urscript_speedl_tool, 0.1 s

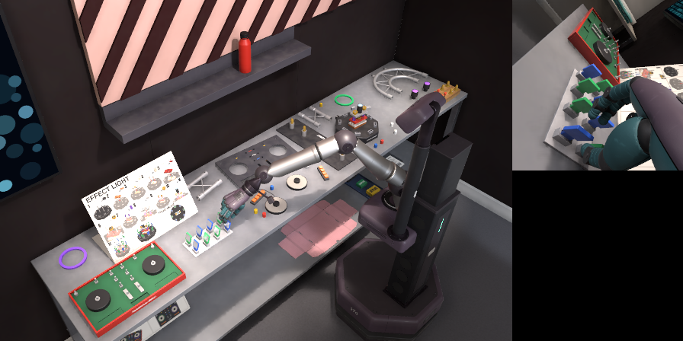R -125 1508 1390, -36 93 1, -71 -27 -65, 31, tips 15 24 124, 24 70 126, 6 71 125, -10 40 66, -21 40 60. Base. Camera 1588, -1 67 75, 100 1 0

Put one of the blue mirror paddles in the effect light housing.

speedl(in_tool([0.015, 0.000, 0.019, 0.00, 0.00, 0.00]), a=5)
rq_move(195)
set_thumb([0.000, 0.000, 0.000])
set_index([0.000, 0.000, 0.000])
set_middle([0.000, 0.019, -0.001])
set_ring([0.000, 0.000, 0.000])
set_little([0.000, 0.000, 0.000])
set_base([0.000, 0.000, 0.00])
